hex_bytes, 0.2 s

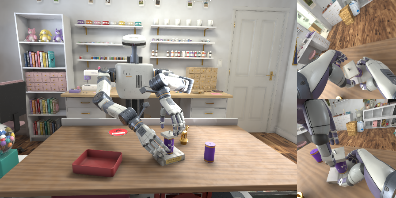R 76 381 767, 74 66 10, 17 -4 -99, 74, tips 15 2 125, 21 91 126, 4 92 125, -13 92 122, -28 94 107. L 96 296 765, 0 100 1, -56 -1 83, 76, tips 15 -1 124, 21 -92 125, 4 -92 125, -12 -93 121, -28 -94 107. Base. Camera 439, 0 21 98, 100 -2 0

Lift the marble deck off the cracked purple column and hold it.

8008008008008008003A480080080080080080080080080080080080080080080080A801891800800800356800800800800800800800800800800800800800800800800800800
